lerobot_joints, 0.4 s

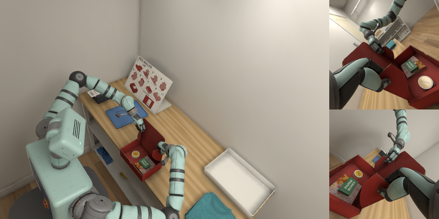R joints 63 49 -36 95 121 -80 -11, 524 -89 980, 3 20 -98, 15 97 21, 0, tips 14 35 102, 16 45 104, 4 44 103. L joints 117 63 -120 99 -16 32 92, 521 99 980, 5 -20 -98, -19 96 -21, 0, tips 14 -35 102, 17 -45 104, 4 -43 103. Torso joints 219. Base. Camera 14 -565 2012, 51 49 -70, 76 -64 11
{"right_j1.pos": 62.6, "right_j2.pos": 48.9, "right_j3.pos": -35.8, "right_j4.pos": 95.2, "right_j5.pos": 120.6, "right_j6.pos": -80.1, "right_j7.pos": -11.5, "right_grip.pos": 0, "right_thumb_x.pos": 14.1, "right_thumb_y.pos": 35.2, "right_thumb_z.pos": 101.9, "right_index_x.pos": 16.4, "right_index_y.pos": 45.5, "right_index_z.pos": 103.7, "right_middle_x.pos": 4.2, "right_middle_y.pos": 44.0, "right_middle_z.pos": 103.1, "left_j1.pos": 117.4, "left_j2.pos": 62.7, "left_j3.pos": -120.0, "left_j4.pos": 99.1, "left_j5.pos": -15.5, "left_j6.pos": 32.2, "left_j7.pos": 92.4, "left_grip.pos": 0, "left_thumb_x.pos": 14.1, "left_thumb_y.pos": -34.6, "left_thumb_z.pos": 102.2, "left_index_x.pos": 16.7, "left_index_y.pos": -45.5, "left_index_z.pos": 103.9, "left_middle_x.pos": 3.9, "left_middle_y.pos": -42.8, "left_middle_z.pos": 102.5, "t1.pos": 219.2, "forward.pos": 0.0, "left.pos": 0.0, "turn_left.pos": 0.0}

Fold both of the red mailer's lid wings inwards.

{"right_j1.pos": 59.5, "right_j2.pos": 49.9, "right_j3.pos": -34.3, "right_j4.pos": 101.3, "right_j5.pos": 114.2, "right_j6.pos": -76.1, "right_j7.pos": -12.2, "right_grip.pos": 0, "right_thumb_x.pos": 15.9, "right_thumb_y.pos": 58.0, "right_thumb_z.pos": 89.1, "right_index_x.pos": 16.6, "right_index_y.pos": 29.1, "right_index_z.pos": 95.4, "right_middle_x.pos": 4.3, "right_middle_y.pos": 42.6, "right_middle_z.pos": 102.5, "left_j1.pos": 117.6, "left_j2.pos": 64.6, "left_j3.pos": -120.0, "left_j4.pos": 104.7, "left_j5.pos": -15.6, "left_j6.pos": 23.9, "left_j7.pos": 92.6, "left_grip.pos": 0, "left_thumb_x.pos": 14.3, "left_thumb_y.pos": -58.3, "left_thumb_z.pos": 89.7, "left_index_x.pos": 16.8, "left_index_y.pos": -29.8, "left_index_z.pos": 95.4, "left_middle_x.pos": 3.8, "left_middle_y.pos": -42.1, "left_middle_z.pos": 102.1, "t1.pos": 219.1, "forward.pos": -0.2, "left.pos": -0.2, "turn_left.pos": 0.0}
